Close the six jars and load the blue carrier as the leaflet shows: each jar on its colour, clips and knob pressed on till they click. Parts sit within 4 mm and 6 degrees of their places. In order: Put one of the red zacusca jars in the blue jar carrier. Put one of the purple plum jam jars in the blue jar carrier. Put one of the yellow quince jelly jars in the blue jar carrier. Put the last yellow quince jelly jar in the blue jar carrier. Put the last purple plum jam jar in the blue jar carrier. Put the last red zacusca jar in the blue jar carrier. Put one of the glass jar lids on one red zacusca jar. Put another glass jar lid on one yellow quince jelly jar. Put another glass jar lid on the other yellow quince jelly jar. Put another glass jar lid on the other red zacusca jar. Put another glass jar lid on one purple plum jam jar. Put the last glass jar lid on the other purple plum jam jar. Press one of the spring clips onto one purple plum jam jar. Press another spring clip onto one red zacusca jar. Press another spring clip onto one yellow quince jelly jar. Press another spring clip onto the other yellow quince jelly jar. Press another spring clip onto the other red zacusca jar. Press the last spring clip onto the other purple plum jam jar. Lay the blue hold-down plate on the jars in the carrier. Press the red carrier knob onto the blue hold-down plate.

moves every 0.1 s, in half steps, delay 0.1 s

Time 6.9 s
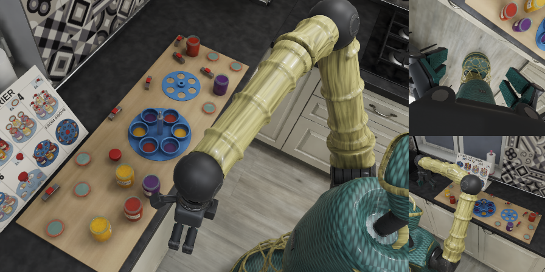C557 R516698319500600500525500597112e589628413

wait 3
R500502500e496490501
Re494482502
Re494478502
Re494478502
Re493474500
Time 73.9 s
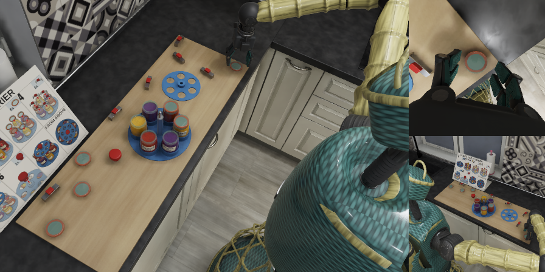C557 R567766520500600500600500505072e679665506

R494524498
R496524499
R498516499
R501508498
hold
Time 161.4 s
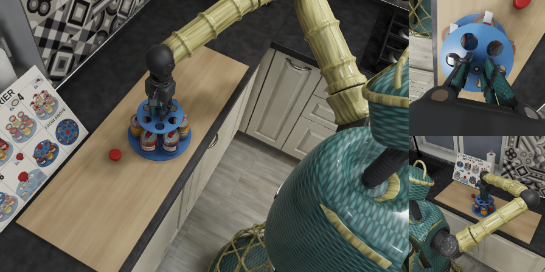C557 R493741430500600500413500550027e587650494

R500510497
R498502499
hold
hold
R500502500500500500517
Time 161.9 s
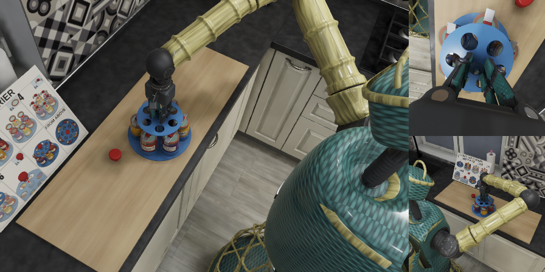C557 R492745430500600500413500550027e587651494

hold
hold
hold
R500484497
R498460496500502500500
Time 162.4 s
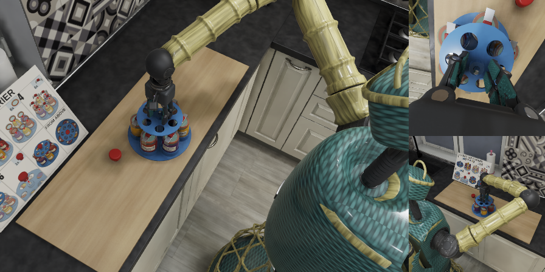C557 R492745430500600500413500550044e587651494

R481444485500508500518e494478485
R458444466500516500500e465476470
R435462450500522500500e439476454
R421484439500520500500e421484445
R420508436500518500500e415500442
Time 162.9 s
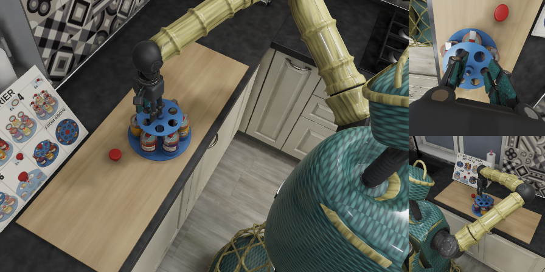C557 R482733422500600500420500560044e581645488

R424526439500518500500e417508444
R429544445502516501500e419520448
R435560450500514503500e425528453
R445574456499514502500e433536459
R456584465499514502500e441542465
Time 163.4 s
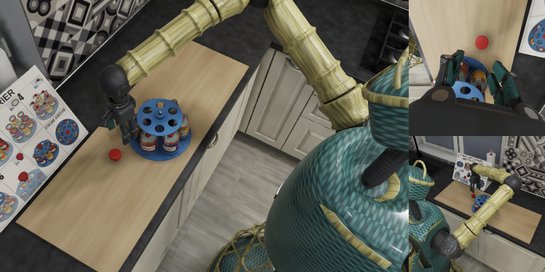C557 R463744407500600500430500572062e558648473

R468580477500510503500e453542475
R478570485500506503500e467538487
R491546492
R500520497
R501504498
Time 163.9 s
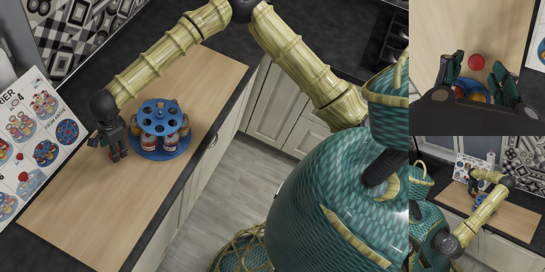C557 R456761402500600500435500576062e547658467

hold
R500500500
hold
hold
R502500501
hold
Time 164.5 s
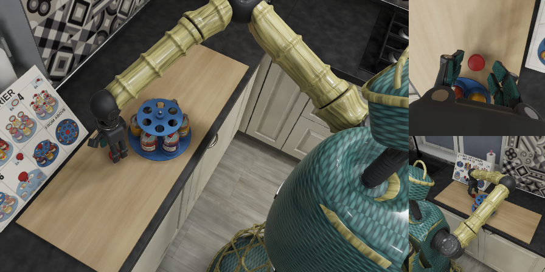C557 R456761402500600500435500576062e547658467

hold
hold
R501514498
R503528500
R501536498
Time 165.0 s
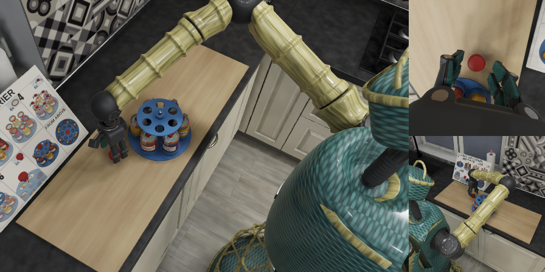C557 R457763402500600500435500576062e547659467

R500534500e490520500
R500526500e492520501
R500516500
R501508498
hold
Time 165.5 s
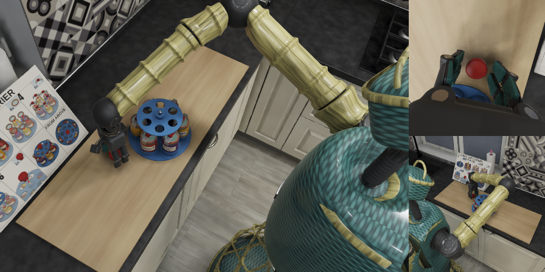C557 R457770402500600500435500576062e545663467

hold
R500500500500502500460
R500500500500502500460
R500498500500500500460
R500498500500500500461
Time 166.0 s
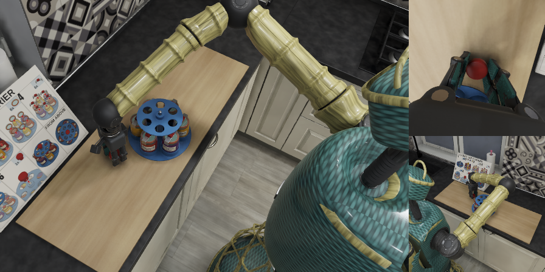C557 R457770402500600500436500577039e545663467

R500496500
R502472501
R504444501e516470503
R512418507e528460510
R522406515e539452516
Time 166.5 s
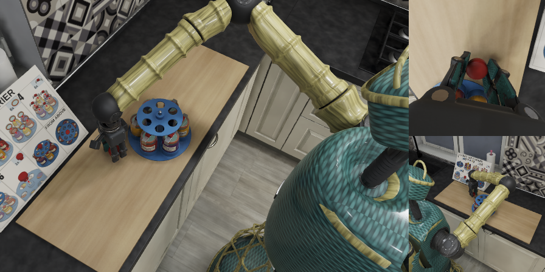C557 R457764402499600499436500577039e547659467

R531404525e548450523
R541410533e556454529
R553422543e566458535
R562432547e574464542
R571446555e581472547
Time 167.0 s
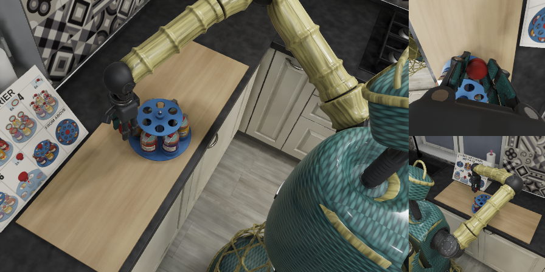C557 R466741409499600500436499577038e561646474

R576458559500498497500e584480549
R579474561e585488550
R578488560e583494546
R564504551e567504538
R545514536e546510529
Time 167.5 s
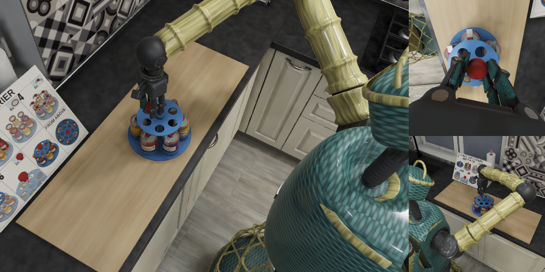C557 R488731426499600499435500576038e584641488

R523512519
hold
hold
hold
R500512500
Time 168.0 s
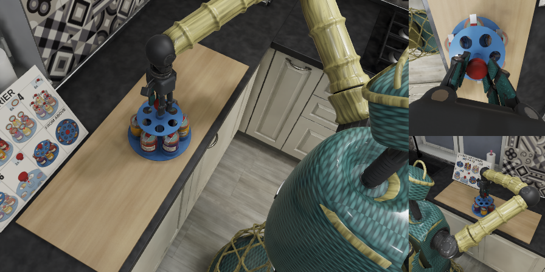C557 R493733430500600500435500576038e590643492

R500524500
R500528500
R500526500
R501524498
R501522498e495512503
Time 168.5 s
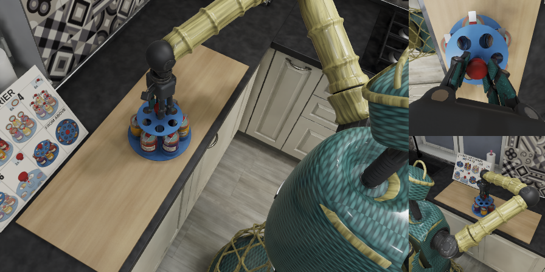C557 R493739430500600500435500576038e589644492

R500518500e495512503
R500522500e493510502
R500524500e493510502
Re495512503
R500516500
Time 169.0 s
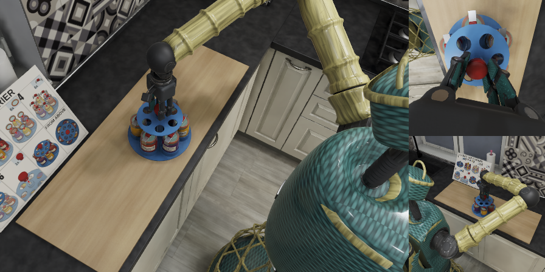C557 R493739430499600500435500576039e588645492

R500506500
R500500500
R500496500
R500494500
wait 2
R500496500
R500500500501500498519
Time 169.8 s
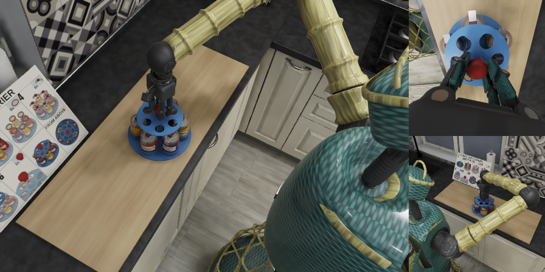C557 R493739430500600500435500576038e589645492

hold
hold
R500500497500500500500
R500496497
R501474498e509494502
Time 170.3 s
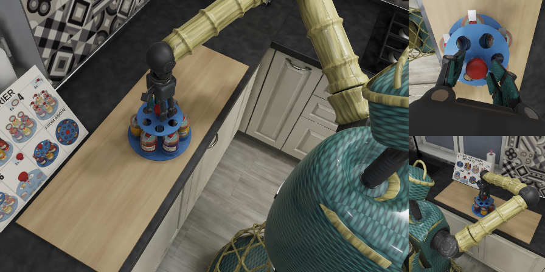C557 R493739430500600500435500576058e588644492

R504448498500500500540e518484499
R523432488500500500540e531472497
R546428475500500500540e542466498
R564432464500500500529e550464499
R575440460e552464499
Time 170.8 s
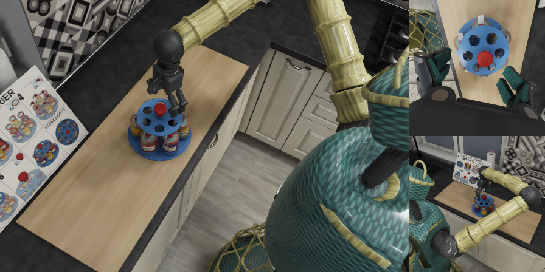C557 R498726427499600500435499576102e595639492

R581448457e554468500
R582456455e550472499
R570476461e540482499
R552492470e526490500
R528500484
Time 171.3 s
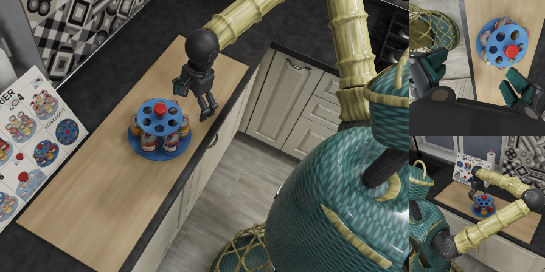C557 R519714416499600501435499576112e609631491

hold
hold
hold
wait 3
R500502497
hold
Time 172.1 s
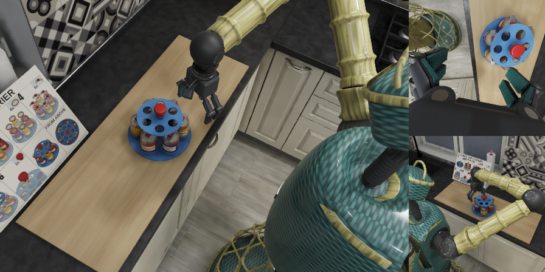C557 R522714415500600500435500576112e610630492

hold
hold
hold
hold
hold
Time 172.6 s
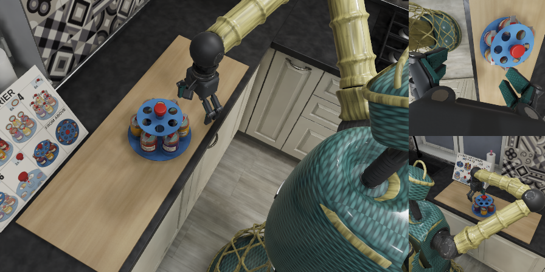C557 R522714415500600500435500576112e610630491

hold
hold
hold
hold
hold
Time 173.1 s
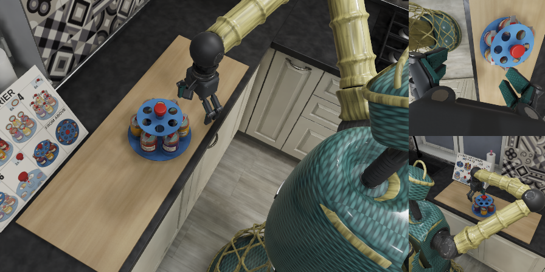C557 R522714415500600500435500576112e610630491

done
